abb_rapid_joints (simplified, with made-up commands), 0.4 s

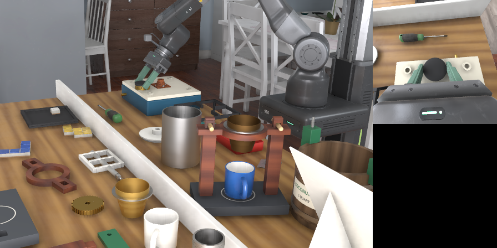R joints 45 48 83 57 32 90, 521 -374 869, 63 0 -78, 0 -100 -1, 57. Torso joints 453. Base. Camera 1314 1323 1403, -47 -81 -34, -87 49 4
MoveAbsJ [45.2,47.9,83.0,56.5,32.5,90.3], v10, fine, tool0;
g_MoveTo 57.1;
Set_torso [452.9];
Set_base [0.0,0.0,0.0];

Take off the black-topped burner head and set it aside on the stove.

MoveAbsJ [45.2,48.2,83.0,56.7,32.4,90.1], v10, fine, tool0;
g_MoveTo 72.0;
